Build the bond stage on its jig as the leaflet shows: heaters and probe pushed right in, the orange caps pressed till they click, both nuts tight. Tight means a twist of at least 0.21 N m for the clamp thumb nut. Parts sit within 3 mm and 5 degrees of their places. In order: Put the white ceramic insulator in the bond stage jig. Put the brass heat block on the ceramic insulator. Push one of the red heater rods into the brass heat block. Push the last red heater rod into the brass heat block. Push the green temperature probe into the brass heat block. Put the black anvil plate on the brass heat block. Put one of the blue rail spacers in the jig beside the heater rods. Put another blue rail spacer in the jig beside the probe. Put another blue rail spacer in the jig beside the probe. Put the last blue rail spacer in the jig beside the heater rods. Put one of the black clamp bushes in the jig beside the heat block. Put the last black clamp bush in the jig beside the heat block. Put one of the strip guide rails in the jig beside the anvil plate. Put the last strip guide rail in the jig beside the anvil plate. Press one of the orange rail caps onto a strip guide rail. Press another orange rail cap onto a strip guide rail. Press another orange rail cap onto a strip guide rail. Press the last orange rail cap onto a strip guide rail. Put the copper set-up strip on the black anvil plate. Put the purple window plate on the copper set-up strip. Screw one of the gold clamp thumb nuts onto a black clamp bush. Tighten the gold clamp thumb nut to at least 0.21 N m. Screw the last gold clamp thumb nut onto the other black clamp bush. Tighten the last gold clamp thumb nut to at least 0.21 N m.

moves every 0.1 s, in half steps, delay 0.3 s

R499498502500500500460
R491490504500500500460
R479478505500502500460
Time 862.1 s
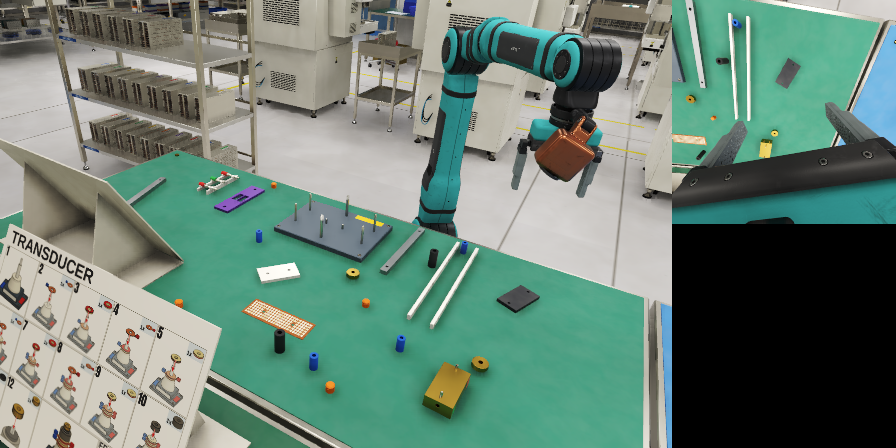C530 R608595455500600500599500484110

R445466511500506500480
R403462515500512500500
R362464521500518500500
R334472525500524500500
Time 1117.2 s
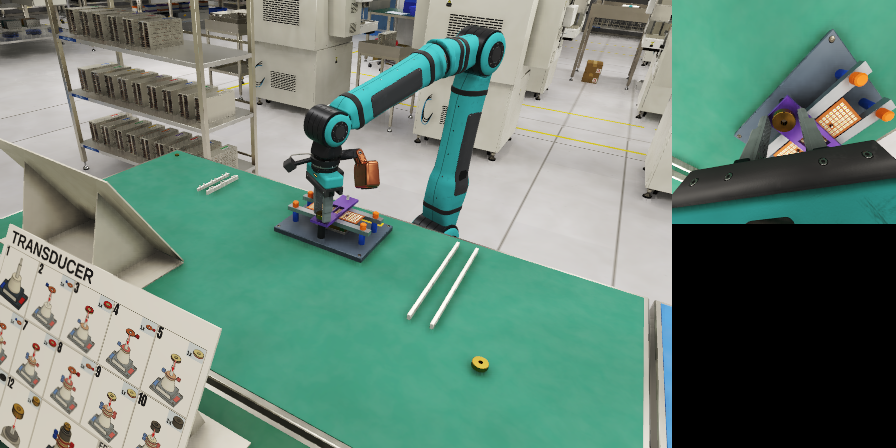C530 R501646509500600500456500590039

R502498501498650499500
R502498501498656499500
R502498501497658501500
R502498501497658501500
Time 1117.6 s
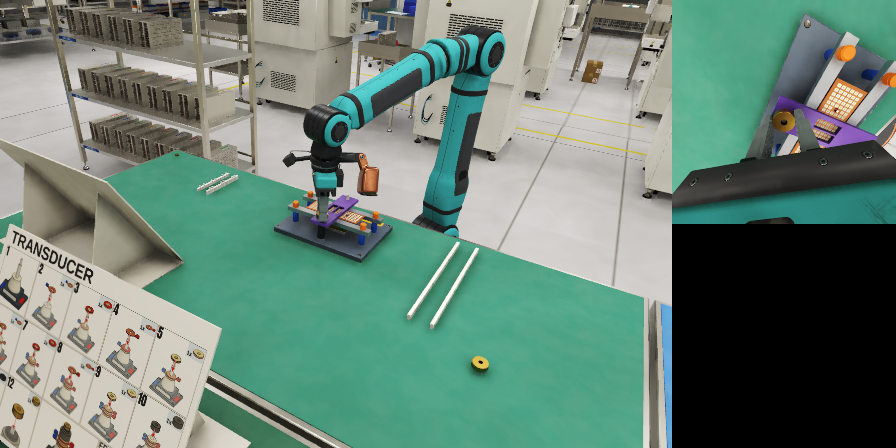C530 R501646509500600500508500600029

R502498501499658502500
R502498501499658502500
R502498501499658502500
R502498501499658502500
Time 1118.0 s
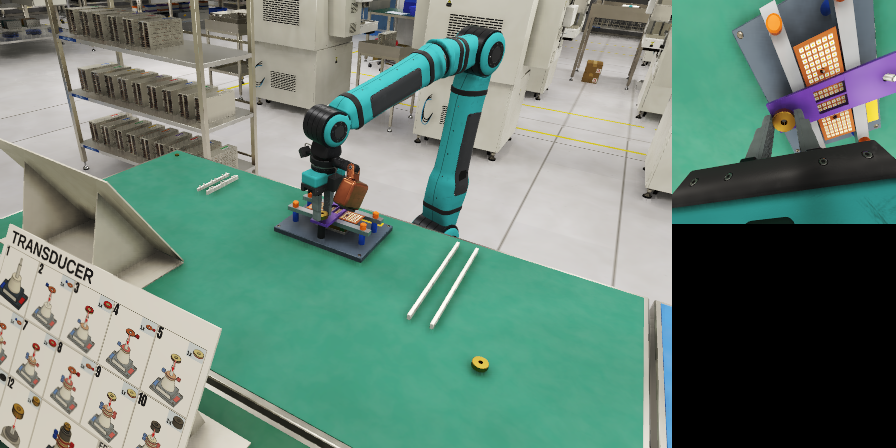C530 R501646509501600500579499562029

R502498501499660502500
R502498501499660502500
R502498501499660502500
R502498501499658502500
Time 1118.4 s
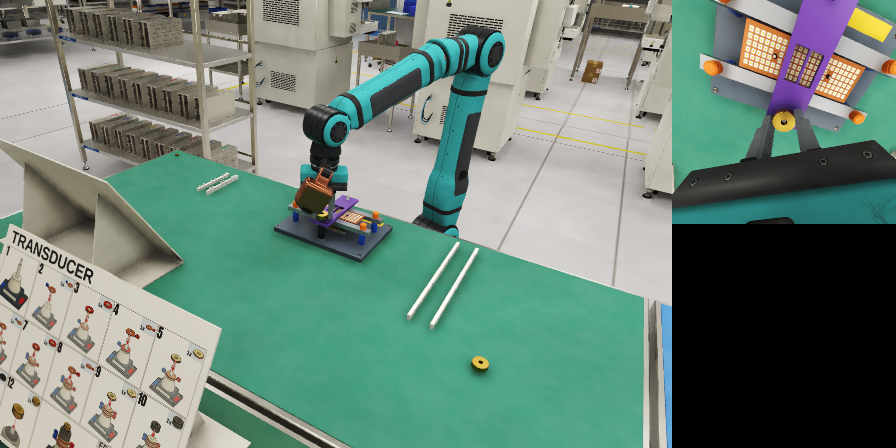C530 R501646509501600500599499484029

R502498501499658502500
R502498501499658502500
R502498501499658502500
R502498501500658500500
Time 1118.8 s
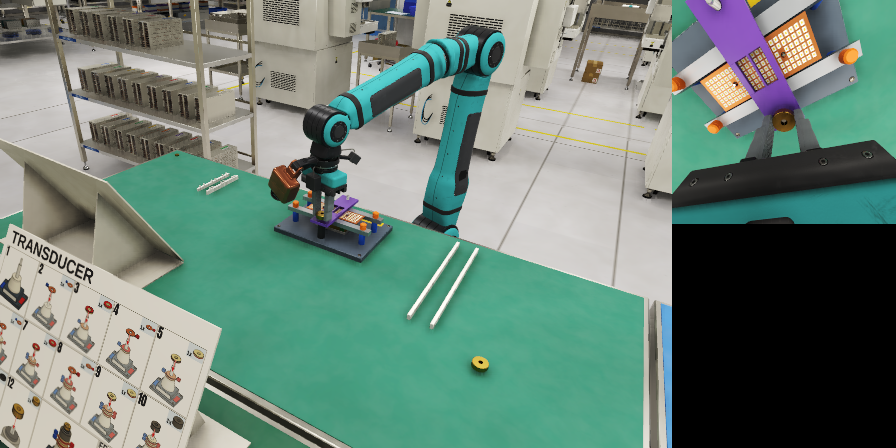C530 R501646509501600500554500416029

R502498501500658500500
R502498501500658500500
R502498501500658500500
R502498501498658499500
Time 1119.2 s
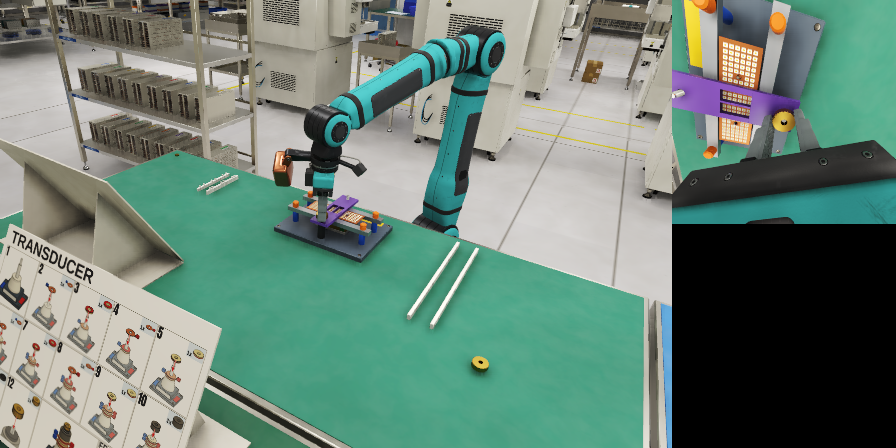C530 R501646509500600500475500403029

R502498501498658499500
R502498501498660499500
R502498501500660500500
R502498501500660500500
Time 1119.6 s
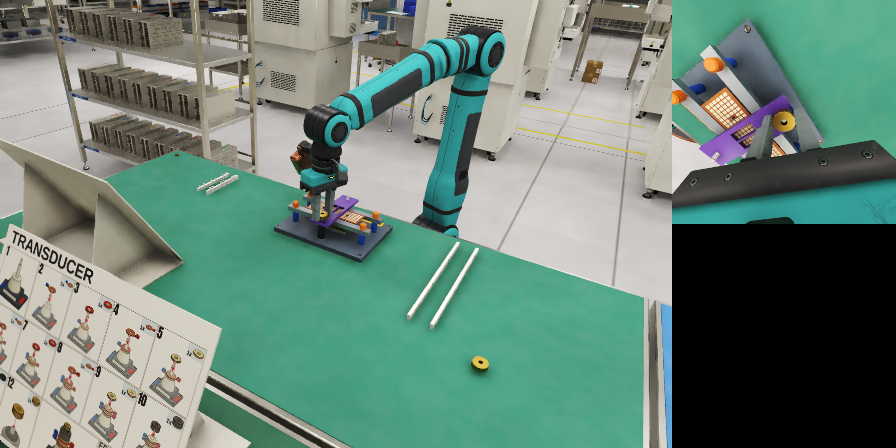C530 R501646509500600500412500453029

R502498501500650500500
R502498501500612500500
hold
R502498501500530500500
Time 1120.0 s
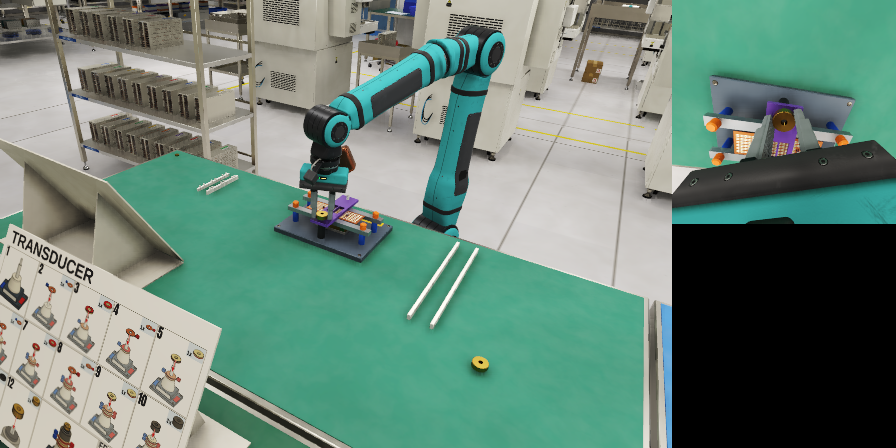C530 R501646509500600500406500533029

hold
hold
hold
hold
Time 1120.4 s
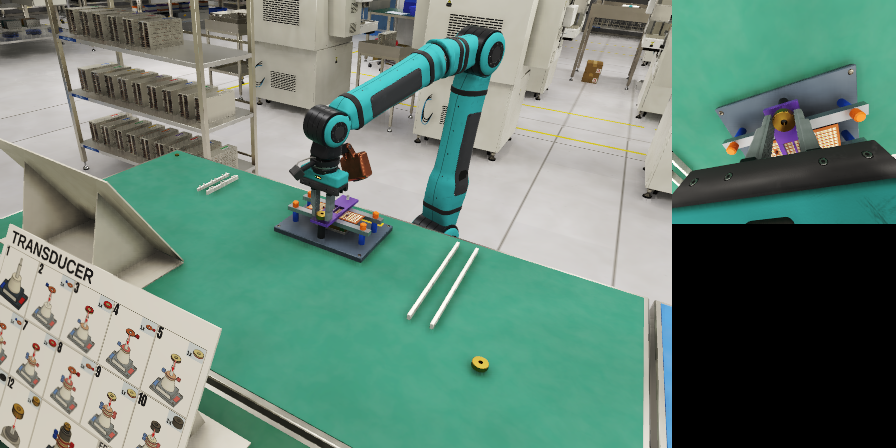C530 R501646509500600500419500558029

R502498501499454502514
R502498501500408500510
R502498501500368500500
R503496504500350500500
R501496503500344500500
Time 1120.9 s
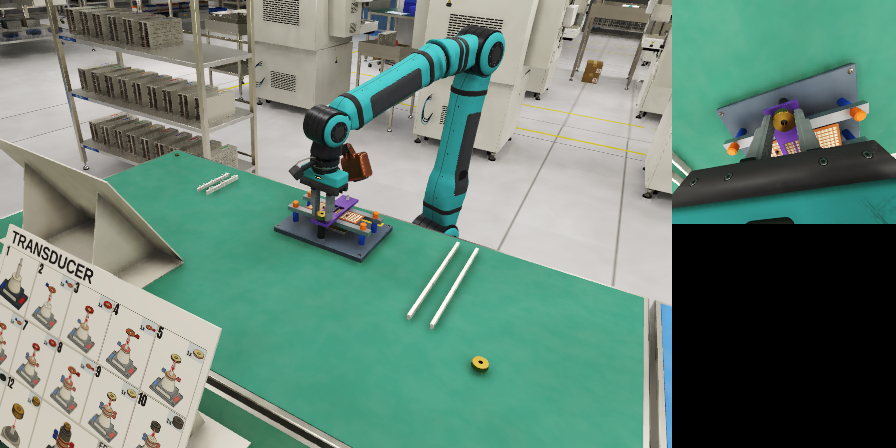C530 R501646509500600500414500551043

R503496504500342500500
R502498501500342500500
R502498501500342500500
R502498501499342502500
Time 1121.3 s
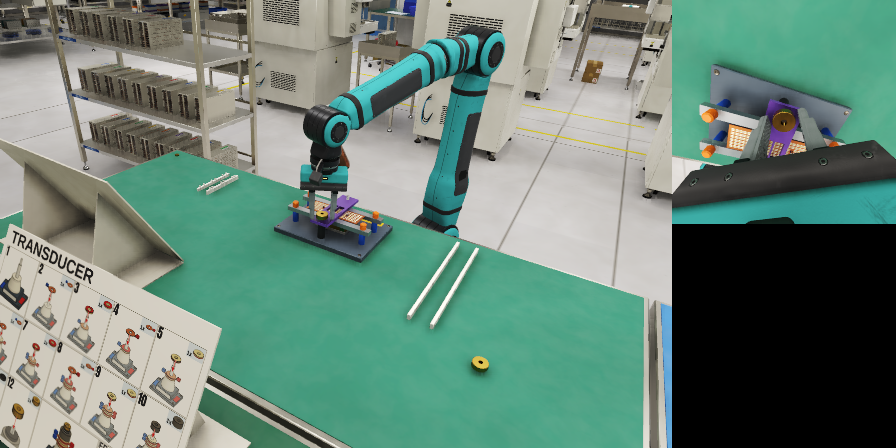C530 R501646509500600500402500478039

R502498501499342502500
R502498501499342502500
R501498503502342501500
R501498503502342501500
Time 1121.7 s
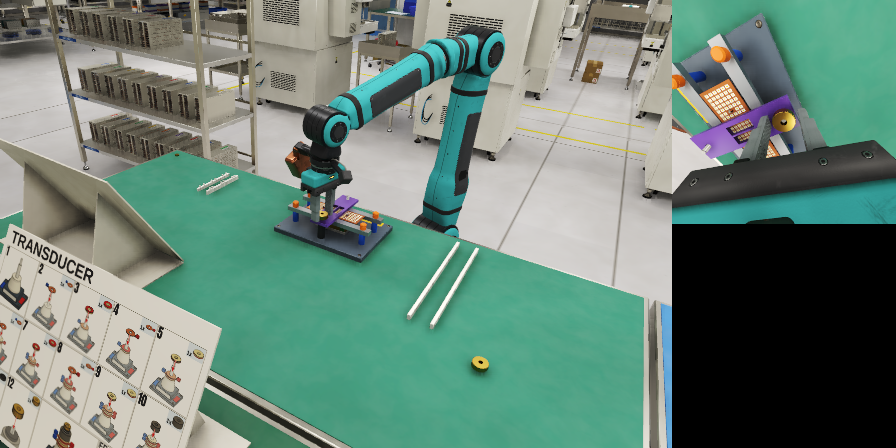C530 R501646509501600500450500413039

R501498503500342500500
R502496501500342500500
R502496501500342500500
R502496501500342500500
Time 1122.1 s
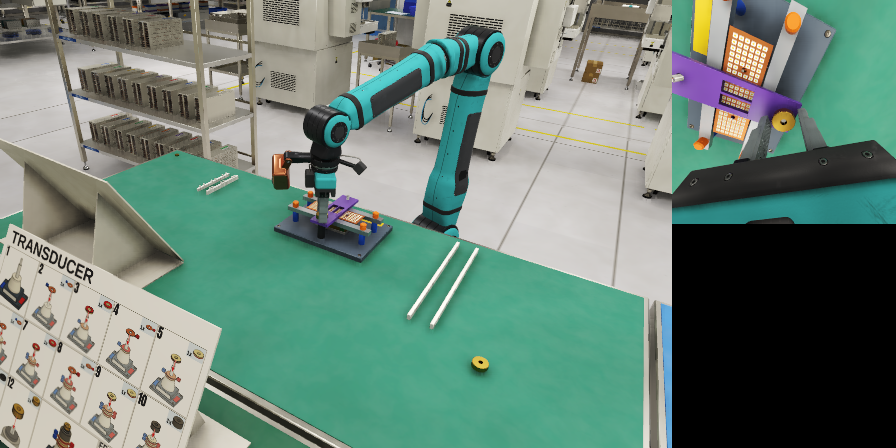C530 R501646509500600501530501405039

R504498502500340500500
R503498504500340500500
R501498503500342500500
R501498503500342500500
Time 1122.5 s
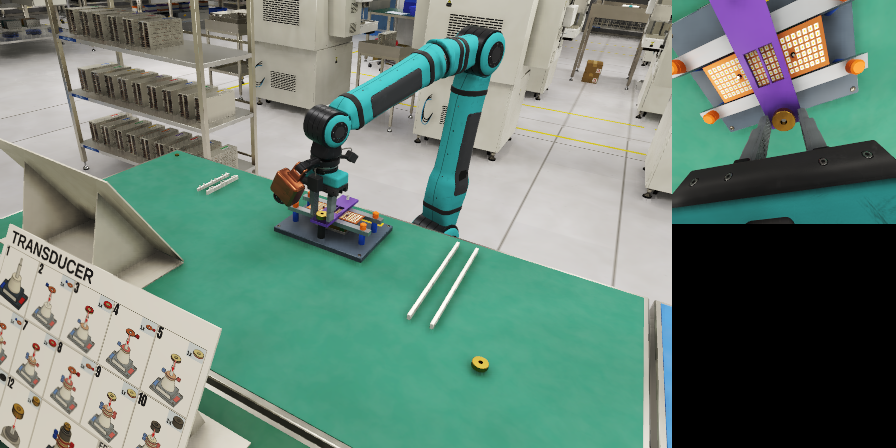C530 R501646509500600501591500458039

R502498501501342498500
R502498501501342498500
R502498501501342498500
R502498501500342500500
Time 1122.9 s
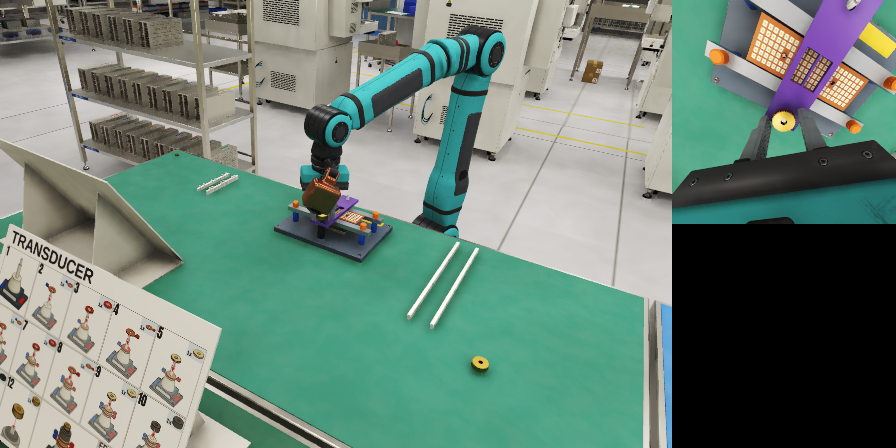C530 R501646509499600500592501538039

R502498501500342500500
R502498501500342500500
R501498503502348501500
R501498503502386501500
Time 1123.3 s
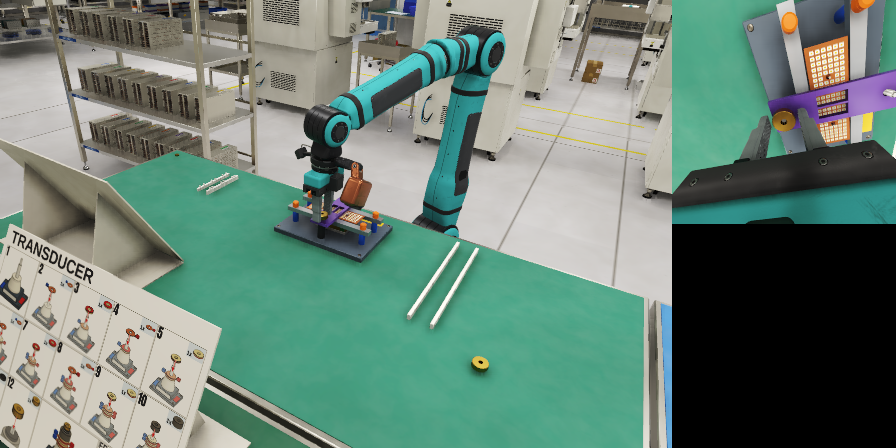C530 R501646509500600500534500594039

hold
hold
hold
hold
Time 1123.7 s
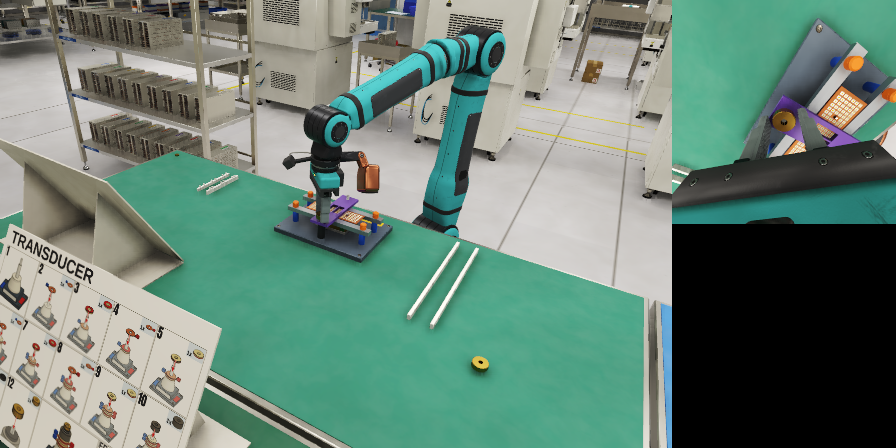C530 R501646509500600500462500593039

hold
R502498501500546500461
R502498501500592500500
R502498501498632499500
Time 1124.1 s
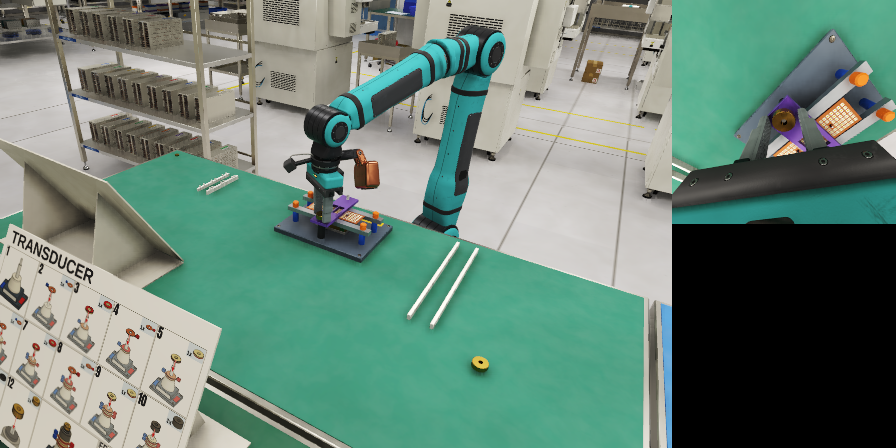C530 R501646510500600500455500590039

R502498501498650499500
R502498501498656499500
R502498501498658499500
R502498501499658502500
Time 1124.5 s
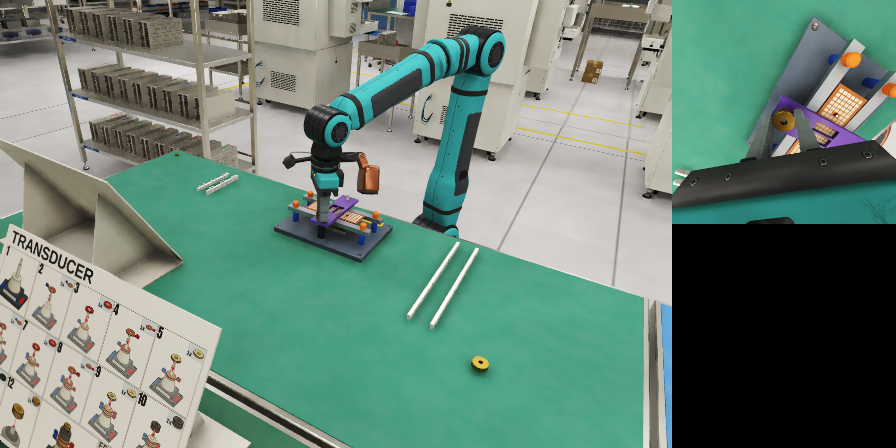C530 R501646509500600500498500600029

R502498501499658502500
R502498501499658502500
R502498501497658501500
R502498501497658501500
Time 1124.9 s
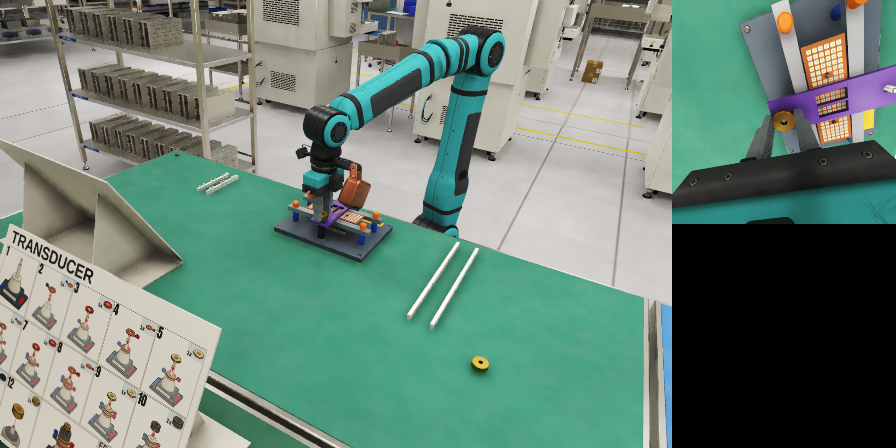C530 R501646509500600500572500569029

R502498501499658502500
R502498501499658502500
R502498501499658502500
R502498501499658502500
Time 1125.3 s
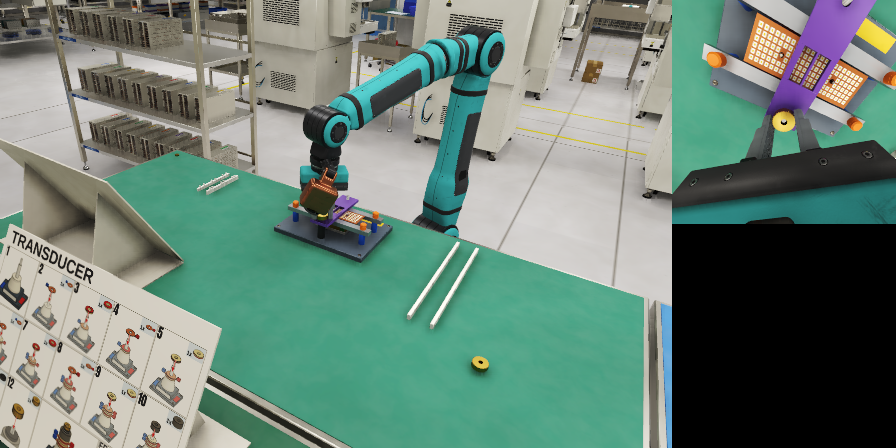C530 R501646509501600500600499494029

R502498501499658502500
R502498501500660500500
R502498501500660500500
R502498501500658500500
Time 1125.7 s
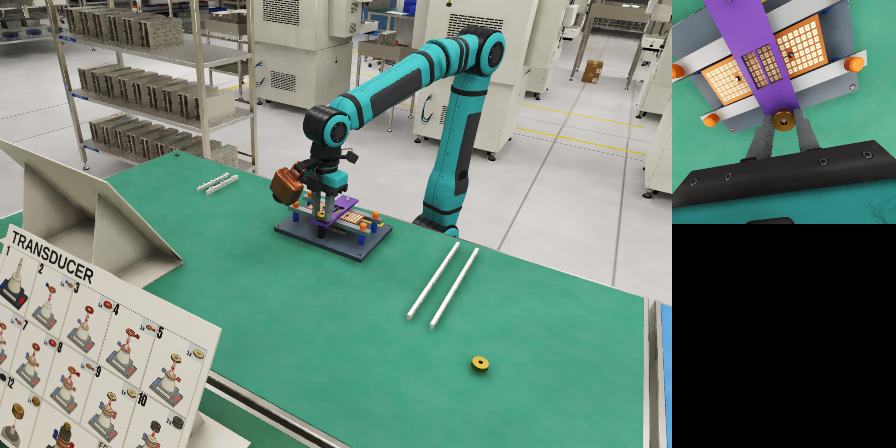C530 R501646509500600500563500423029

R502498501500658500500
R502498501500658500500
R502498501500658500500
R502498501499658502500
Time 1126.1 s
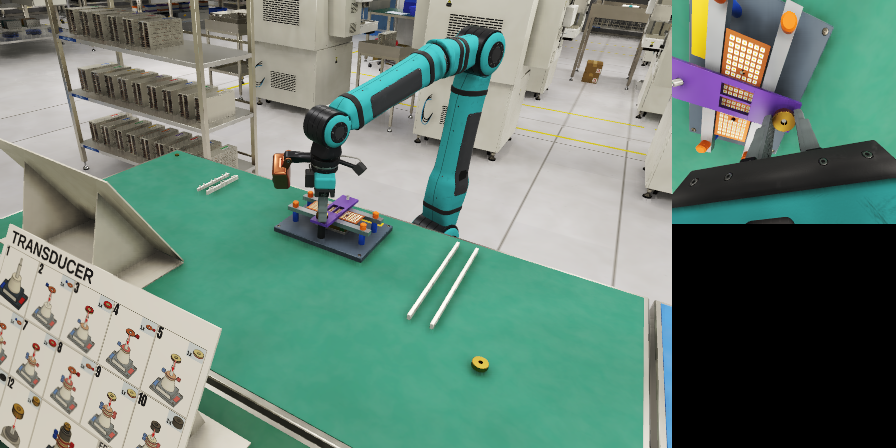C530 R501646509500600500486500401029

R502498501499658502500
R502498501497658501500
R502498501497660501500
R502498501497660501500
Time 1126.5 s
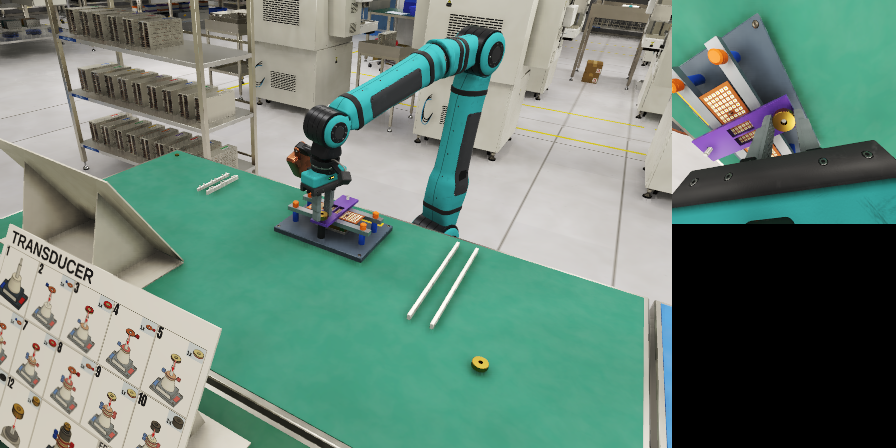C530 R501647509500600500417500444029

R502498501498652499500
R502498501500612500500
R502498501500568500500
hold
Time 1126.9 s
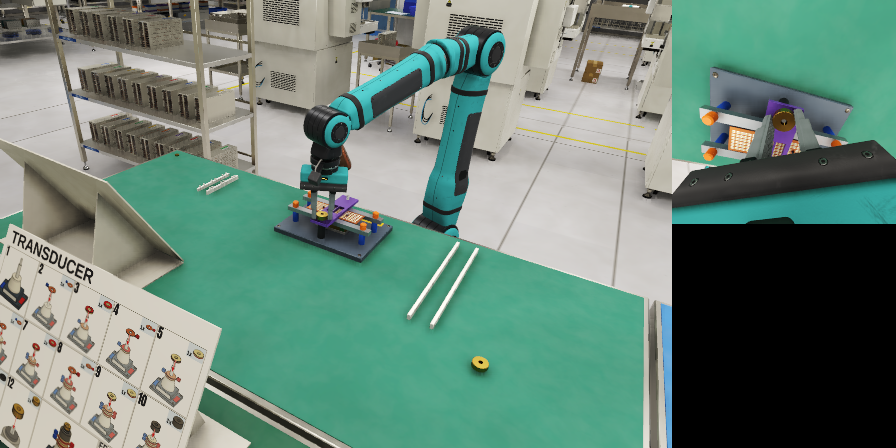C530 R501647509500600500403500523029

hold
hold
hold
hold
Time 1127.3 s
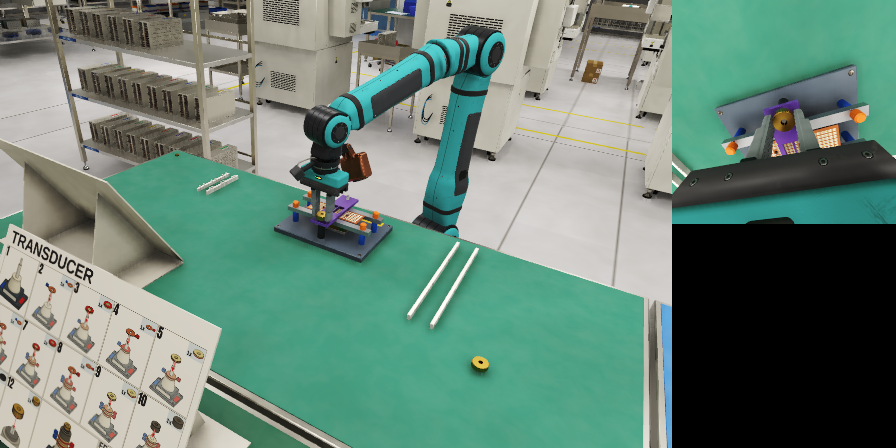C530 R501647509500600500419500558029

R502498501500454500515
R502498501500408500510
R502496501500368500500
R501496503500352500500
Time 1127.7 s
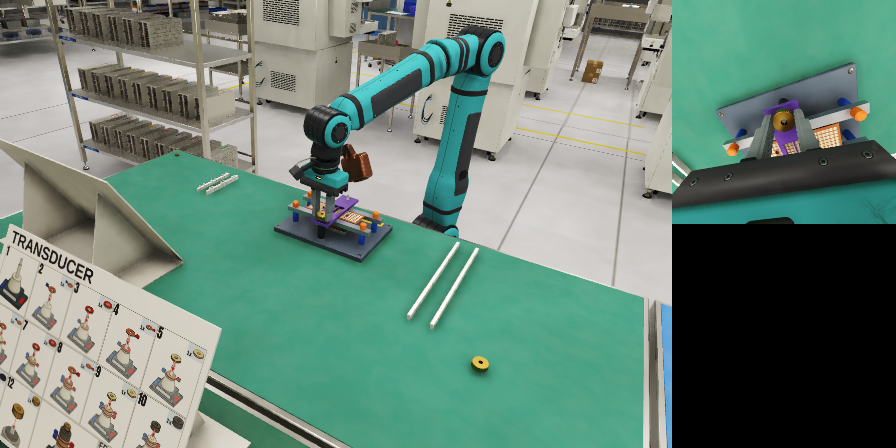C530 R501647509500600500417500556039

R501496503500346500500
R502498501500344500500
R502498501500344500500
R502498501502344501500
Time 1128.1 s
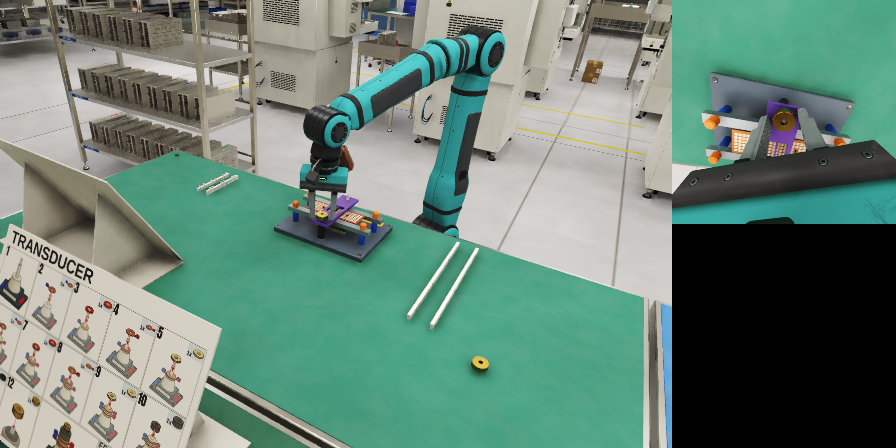C530 R501646509500600500401500489039

R502498501501344503500
R502498501499344502500
R504498502500344500500
R503498504500342500500
